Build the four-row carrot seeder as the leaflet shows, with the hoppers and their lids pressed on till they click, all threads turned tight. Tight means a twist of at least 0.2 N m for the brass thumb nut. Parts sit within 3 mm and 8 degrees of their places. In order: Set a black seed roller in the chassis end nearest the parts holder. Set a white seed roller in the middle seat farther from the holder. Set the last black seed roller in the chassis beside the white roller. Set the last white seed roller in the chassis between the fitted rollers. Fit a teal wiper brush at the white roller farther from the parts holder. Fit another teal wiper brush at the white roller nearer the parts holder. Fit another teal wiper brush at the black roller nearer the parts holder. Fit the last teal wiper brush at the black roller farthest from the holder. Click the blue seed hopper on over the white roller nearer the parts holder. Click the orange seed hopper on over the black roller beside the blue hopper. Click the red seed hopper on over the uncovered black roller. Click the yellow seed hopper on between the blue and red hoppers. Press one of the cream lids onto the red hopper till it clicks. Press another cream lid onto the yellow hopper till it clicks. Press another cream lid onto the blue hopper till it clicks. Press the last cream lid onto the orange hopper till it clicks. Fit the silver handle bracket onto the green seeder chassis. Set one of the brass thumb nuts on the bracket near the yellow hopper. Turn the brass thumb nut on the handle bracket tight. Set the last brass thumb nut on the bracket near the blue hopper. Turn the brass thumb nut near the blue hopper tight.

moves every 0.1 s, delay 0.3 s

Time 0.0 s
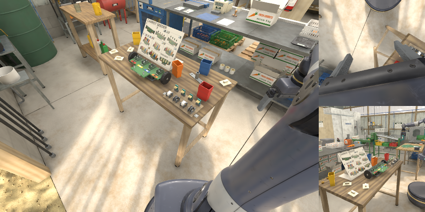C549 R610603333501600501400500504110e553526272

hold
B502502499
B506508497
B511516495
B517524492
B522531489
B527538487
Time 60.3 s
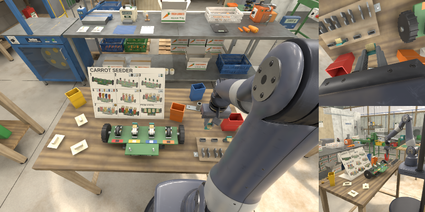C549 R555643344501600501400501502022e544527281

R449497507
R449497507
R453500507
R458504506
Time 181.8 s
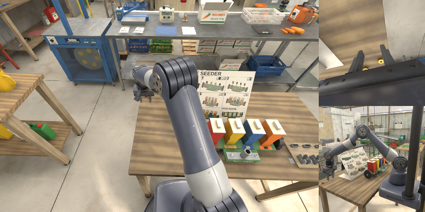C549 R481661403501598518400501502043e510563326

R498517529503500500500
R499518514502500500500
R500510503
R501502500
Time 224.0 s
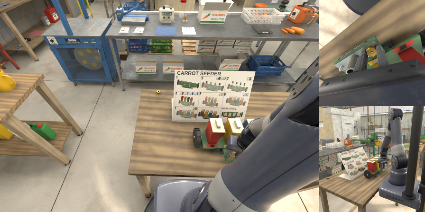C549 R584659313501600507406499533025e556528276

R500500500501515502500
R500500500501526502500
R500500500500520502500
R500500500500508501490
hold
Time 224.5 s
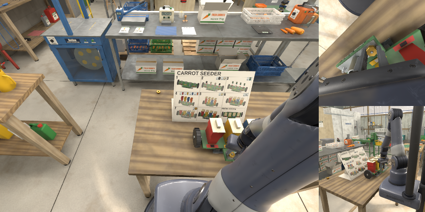C549 R584659313501600508413497550026e556528276

hold
R500500500500501501500
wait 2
R500500500500509501500
R500500500500517502510
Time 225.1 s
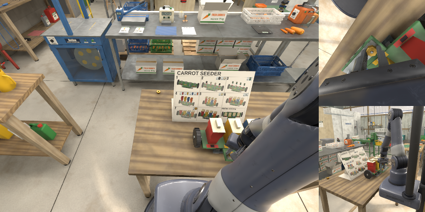C549 R584659314501600508417497555026e556528277

R500500500500513502508
hold
hold
R500498499501501500500
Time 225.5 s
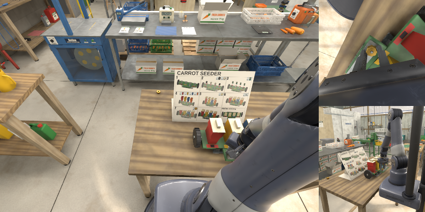C549 R584659314501600507426496567035e556528277

R500490499
R499479500500500500500
R500464500
R500454500
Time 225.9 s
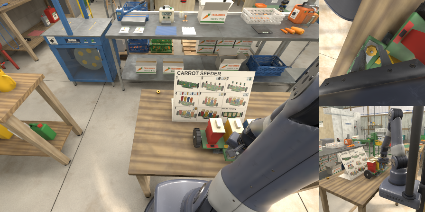C549 R584657313501600508427495568034e554527275

R498448501
R495449504
R486454512500499500500
R477465520500498499500
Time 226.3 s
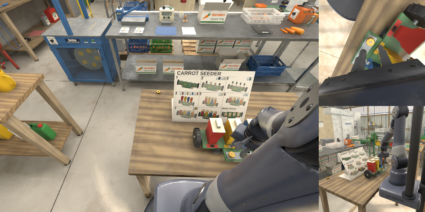C549 R584639314501600508427495568034e542524260

R468480527501497499500
R462494531501496499510
R460504532501496499500
R461508533501497499500
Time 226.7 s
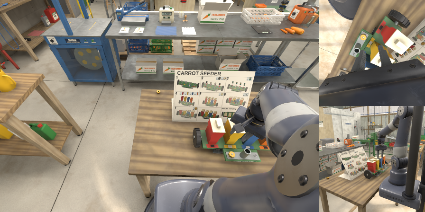C549 R574623322502600509425496566034e536525251

R460510534501497499500
R460510533502497499500
R459510533502497499500
R459510534502496499500
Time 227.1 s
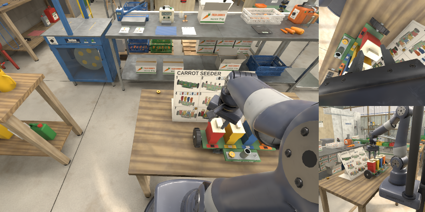C549 R556625336504599510422497562044e540524258

R460510533502496499500
R459510534502496499500
R460510533501497499500
R460510533501497500500
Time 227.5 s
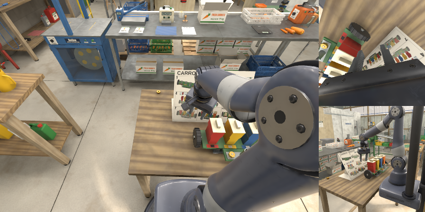C549 R538629351506599512419498558044e539525272

R462510535502496500500
R464509538502496499500
R469509541502497499500
R473509543502497499500
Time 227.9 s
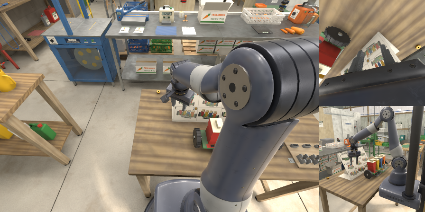C549 R521633366507599514416498554044e533530288

R478509547502496499500
R483509548502496499500
R489508549502497499500
R492508551502497499500
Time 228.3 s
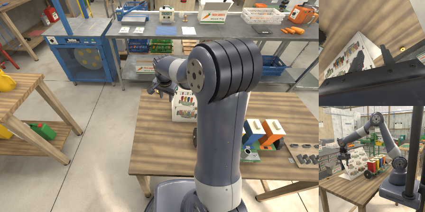C549 R508637385509598517413499549044e526538304

R494508552502497500500
R495508552502497500500
R495510551502497499500
R495514550502497499500
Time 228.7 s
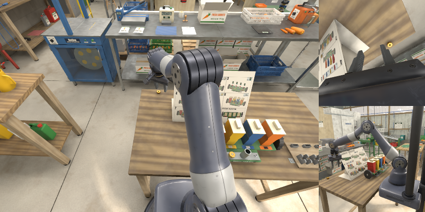C549 R504641408509598519411500545044e521552321

R496525542502497499500
R497536531
R499545518501499500500
R501547507
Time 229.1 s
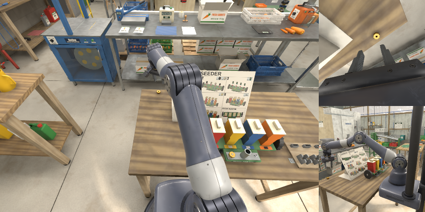C550 R501649428510597521409501541044e518574336

R501538501
R500526499
R500512499
hold
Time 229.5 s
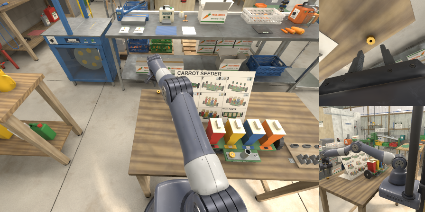C550 R501668433510597521409501541044e517589342

hold
hold
R501499499
R502499498
R502498498
